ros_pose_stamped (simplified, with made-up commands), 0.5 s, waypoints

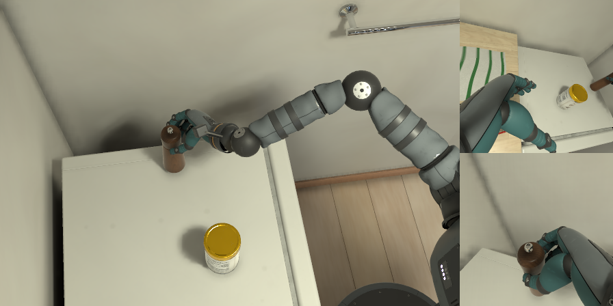R 620 -447 136, 69 3 -73, 7 -100 2, 39, tips 17 19 124, 21 73 125, 4 73 126, -12 65 122, -28 68 109. L 451 56 247, -9 -80 -60, -96 -9 27, 96, tips 15 12 123, 21 -106 124, 4 -106 125, -13 -107 122, -28 -104 102. Camera 601 218 1350, -8 -45 -89, -99 15 1
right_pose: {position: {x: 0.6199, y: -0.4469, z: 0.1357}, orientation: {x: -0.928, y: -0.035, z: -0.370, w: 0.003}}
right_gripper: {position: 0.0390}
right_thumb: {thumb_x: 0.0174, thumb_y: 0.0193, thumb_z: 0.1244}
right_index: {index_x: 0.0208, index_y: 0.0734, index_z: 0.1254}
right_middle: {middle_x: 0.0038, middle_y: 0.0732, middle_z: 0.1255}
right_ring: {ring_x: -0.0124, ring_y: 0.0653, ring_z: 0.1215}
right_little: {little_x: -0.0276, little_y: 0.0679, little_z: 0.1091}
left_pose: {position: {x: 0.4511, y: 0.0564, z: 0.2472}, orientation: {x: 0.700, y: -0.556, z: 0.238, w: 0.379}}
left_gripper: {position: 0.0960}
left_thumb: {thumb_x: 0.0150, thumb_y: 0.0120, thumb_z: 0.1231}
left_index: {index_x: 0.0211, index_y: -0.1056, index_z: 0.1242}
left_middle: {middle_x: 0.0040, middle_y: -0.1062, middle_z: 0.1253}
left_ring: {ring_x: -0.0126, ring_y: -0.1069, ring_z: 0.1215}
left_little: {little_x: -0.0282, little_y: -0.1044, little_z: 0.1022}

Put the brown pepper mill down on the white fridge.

right_pose: {position: {x: 0.6195, y: -0.4469, z: 0.1262}, orientation: {x: -0.929, y: -0.034, z: -0.370, w: 0.002}}
right_gripper: {position: 0.0237}
right_thumb: {thumb_x: 0.0183, thumb_y: 0.0342, thumb_z: 0.1215}
right_index: {index_x: 0.0199, index_y: 0.0645, index_z: 0.1244}
right_middle: {middle_x: 0.0041, middle_y: 0.0673, middle_z: 0.1236}
right_ring: {ring_x: -0.0124, ring_y: 0.0646, ring_z: 0.1214}
right_little: {little_x: -0.0275, little_y: 0.0677, little_z: 0.1091}
left_pose: {position: {x: 0.4510, y: 0.0565, z: 0.2470}, orientation: {x: 0.700, y: -0.556, z: 0.238, w: 0.380}}
